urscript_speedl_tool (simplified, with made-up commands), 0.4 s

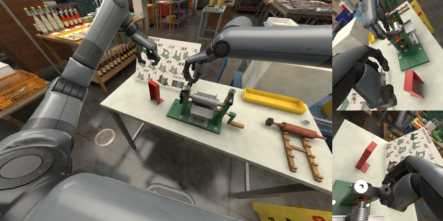R 117 299 441, 1 100 0, -68 1 73, 17, tips 16 30 123, 25 65 125, 6 63 124, -14 43 56. L -83 272 523, 0 100 -1, -99 0 14, 17, tips 17 -23 108, 26 -70 109, 6 -44 75, -13 -40 67. Base. Head 14 50. Camera 1310, 0 77 64, 100 0 0

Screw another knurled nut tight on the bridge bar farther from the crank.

right: speedl(in_tool([0.002, 0.001, 0.000, 0.01, 0.00, 1.70]), a=5)
right: rq_move(251)
right: set_thumb([0.004, 0.015, -0.005])
right: set_index([0.000, -0.007, -0.003])
right: set_middle([0.000, -0.006, -0.005])
right: set_ring([0.000, 0.000, 0.000])
left: speedl(in_tool([0.000, 0.000, 0.000, 0.00, 0.00, 0.00]), a=5)
left: rq_move(211)
left: set_thumb([0.000, 0.000, 0.000])
left: set_index([0.000, 0.000, 0.000])
left: set_middle([0.000, 0.000, 0.000])
left: set_ring([0.000, 0.000, 0.000])
set_base([0.000, 0.000, 0.000])
set_head([0.00, 0.00])
